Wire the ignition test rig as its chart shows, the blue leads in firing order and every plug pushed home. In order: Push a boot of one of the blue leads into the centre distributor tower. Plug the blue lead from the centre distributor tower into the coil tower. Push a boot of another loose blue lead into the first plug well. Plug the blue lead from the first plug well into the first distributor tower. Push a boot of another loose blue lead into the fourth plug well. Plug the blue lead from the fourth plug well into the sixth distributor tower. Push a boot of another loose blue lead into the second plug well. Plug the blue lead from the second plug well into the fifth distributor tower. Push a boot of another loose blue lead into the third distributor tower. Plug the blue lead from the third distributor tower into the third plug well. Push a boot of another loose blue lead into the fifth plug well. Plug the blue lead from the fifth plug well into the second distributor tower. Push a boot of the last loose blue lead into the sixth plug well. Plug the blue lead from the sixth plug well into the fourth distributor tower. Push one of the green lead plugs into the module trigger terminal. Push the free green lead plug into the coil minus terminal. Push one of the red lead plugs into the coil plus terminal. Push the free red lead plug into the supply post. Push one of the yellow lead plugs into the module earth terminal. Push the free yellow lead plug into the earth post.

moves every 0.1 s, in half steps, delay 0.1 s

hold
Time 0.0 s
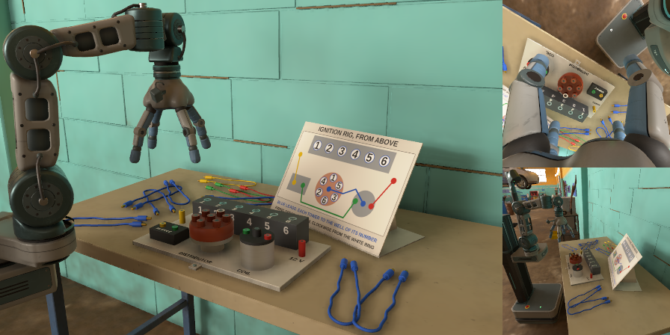C516 R453562521500600500435500576160t500407658i593500658m500593658r407500658e400506478

Ri503500499r497500499
Ri511500495r489500495
Ri518500490r482500490
Ri521500487r479500487
hold
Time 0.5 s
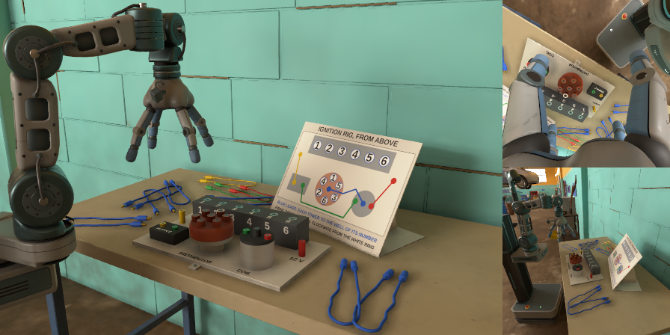C516 R453562521500600500435500576160t500407658i608500650m500593658r392500650e400506478

Ri513500491r487500491
Ri508500494r492500494
Ri507500494r493500494
Ri504500496r496500496
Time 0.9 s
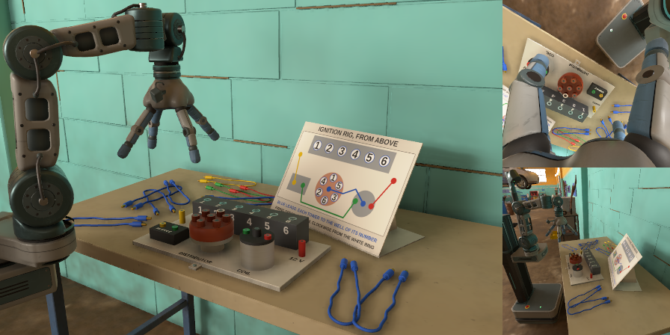C516 R453562521500600500435500576160t500407658i622500640m500593658r378500640e400506478

R500494500
R500480500e498482500
R500464500e502464500
R500454498e502454500
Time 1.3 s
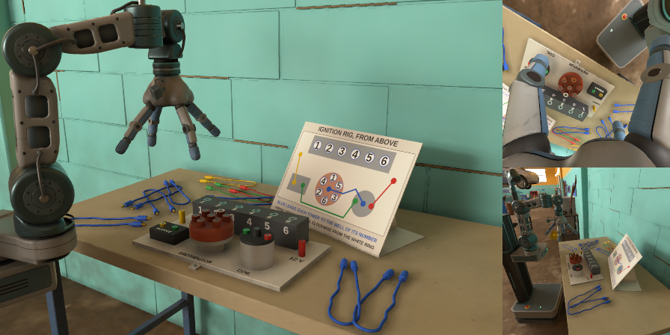C516 R453558521500600500435500576160t500407658i624500638m500593658r376500638e399502479

R500460500e502460498
R500474502e502472498
R500490500
hold
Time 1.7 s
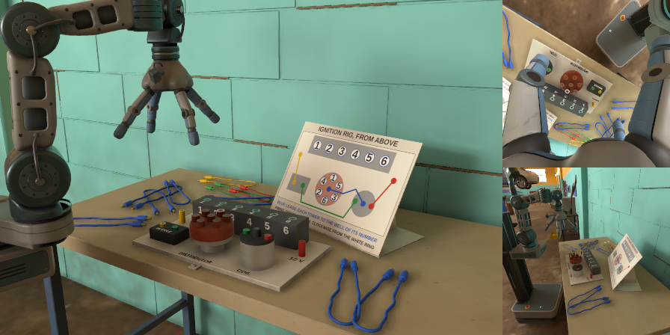C516 R453552521500600500435500576160t500407658i624500638m500593658r376500638e400496478

hold
hold
R493502511500488500500t500503500m500497500e513502495
R483506528500474500500t500512500m500488500e523506494
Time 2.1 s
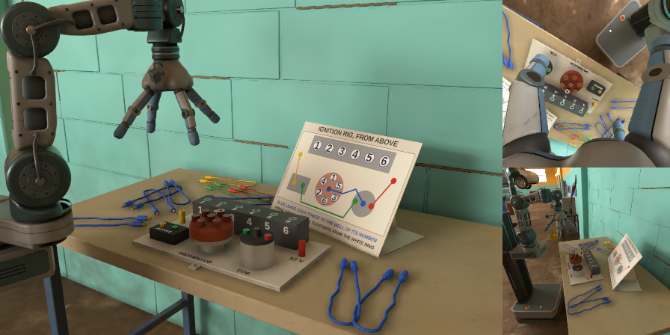C516 R452553522500600500432500574160t500407658i624500638m500593658r376500638e401497478

R468514551500454500500
R456520572500434500500t500511500m500489500
R444526589500418500500t500511499m500490499
R439528598502410502500t500511500m500489500
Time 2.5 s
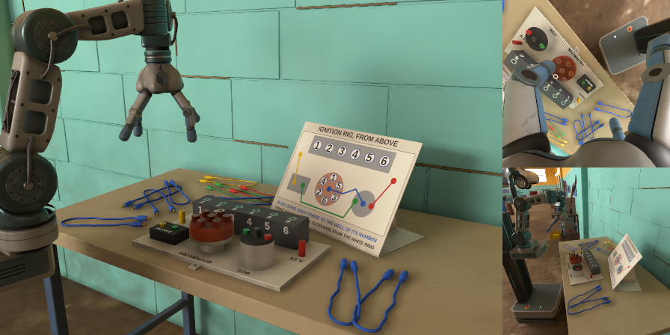C516 R444556535501600499407501537138t500422658i624500638m500579658r376500638e407501483

R437528602502406502500t500511500m500489500
R439526602500406502500t500512500m500489500
R437526600500408502500t500512500m500489500e514524578
R437526600502408502500t500511500m500489500e506526575
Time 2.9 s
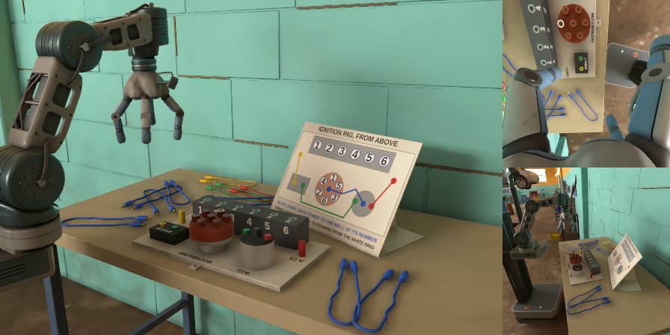C516 R432561554500600499403500476113t500435658i624500638m500567658r376500638e411504495

R437526600502406500500t500512500m500489500e504526581
R439526602502406500500t500512500m500489500e501526587
R441532600500410500500t500512500m500488500e499530588
R442540594502414500500t500512500m500488500
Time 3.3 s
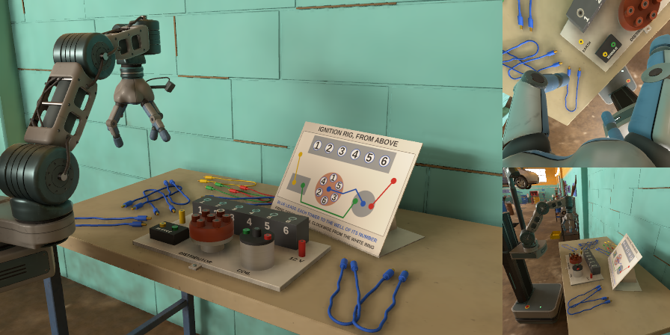C516 R418568579500600499448499415083t500451658i624500638m500553658r376500638e412511517

R451556579502428500500t500512500m500488500
R463574561502444500500t500513500m500487500
R480586536502466500500t500513500m500487500
R490590517502484500500t500513500m500487500e486596501
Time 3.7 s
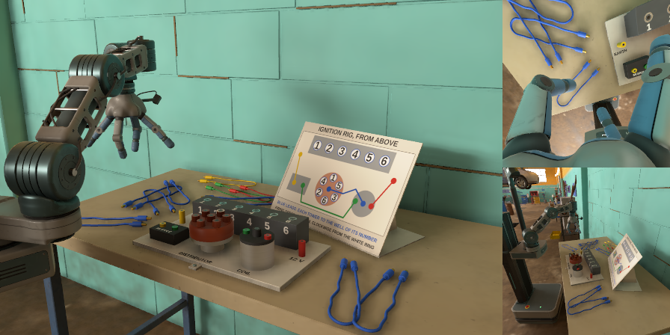C516 R409583592500600499489499401053t500467658i624500638m500539658r376500638e411526533

R498592504t500511500m500487500e484594482
R498588498t500506500m500487500e487596487
R502590500t500504499m500494498e493592491
R504582498t500511496i498500502m500485494r502500502
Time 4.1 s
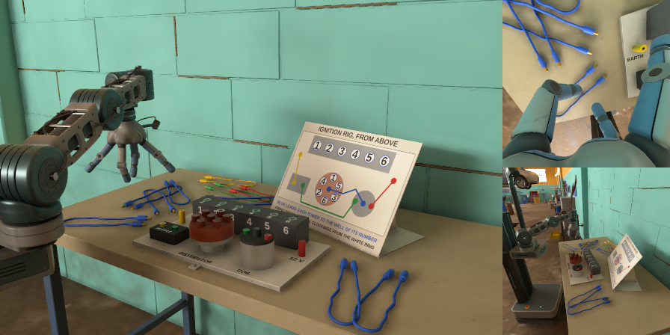C516 R409602593500600499491499400029t500477658i624500638m500525658r376500638e409546531

R502564498t500504499i500500501m500495498r500500499
R500542500t500506497i497500503m500489496r502500502
R500524500t500494502i501500499m500504503r499500499
Rt500495502
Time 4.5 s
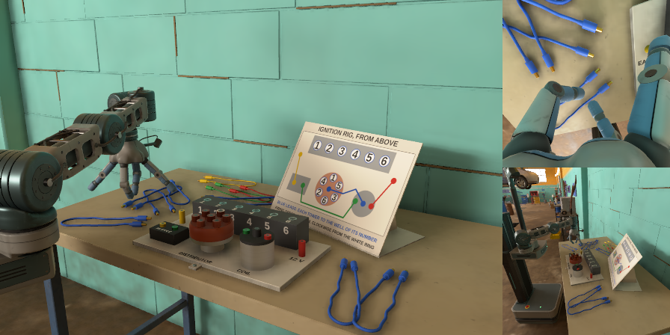C516 R409612593500600500491500400014t500483655i622500640m500516654r377500639e409556531

hold
hold
hold
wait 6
Re491500489
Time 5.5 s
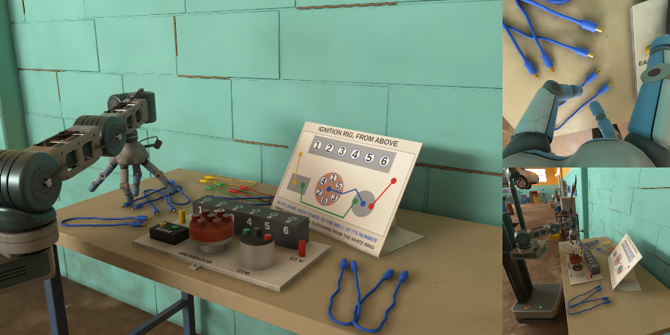C516 R409612593500600500491500400025t500478658i624500638m500522657r376500638e409556531

Re482502480
Re482498480
Re484502484
R504510500
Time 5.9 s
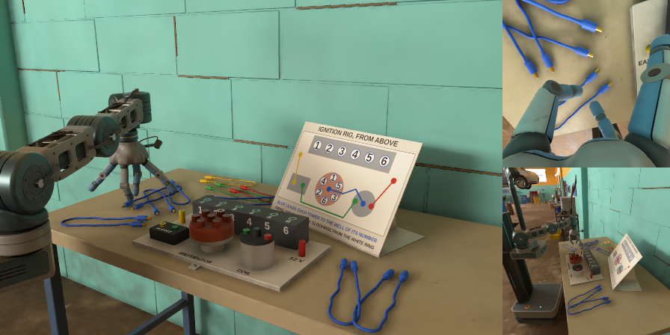C516 R409613593500600499491499400025t500478658i624500638m500522657r376500638e406556527

R510514501e497518494
R518536502
R524550503
R522554502502502500500
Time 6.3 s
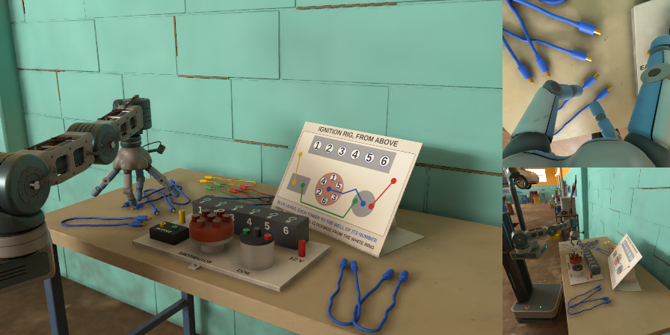C516 R412619593500600500491500400025t500478658i624500638m500522657r376500638e407563527

R514546501
R504534502
R502524502500500500500
R502514498e478514482
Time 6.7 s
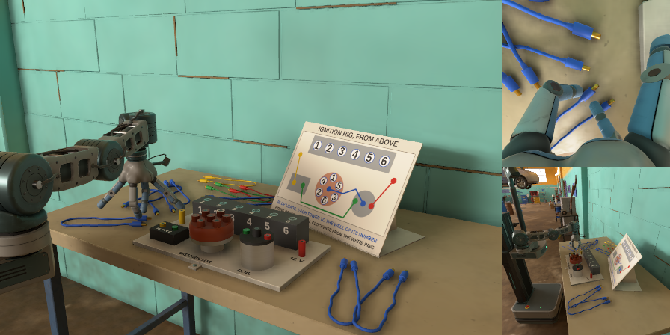C516 R414627594500600500490500401025t500478658i624500638m500522657r376500638e408571527

R502506496e453502471
Re452498477
hold
hold
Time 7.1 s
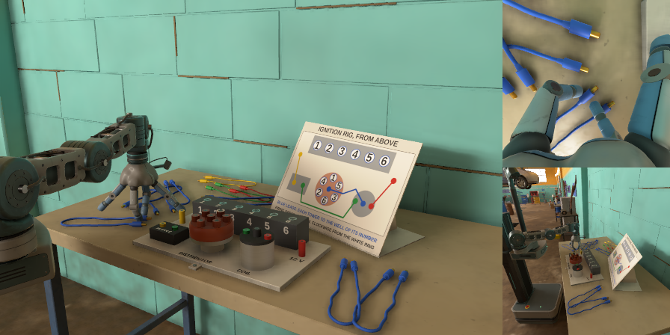C516 R414628593499600500490500401025t500478658i624500638m500522657r376500638e401569523

hold
hold
hold
hold
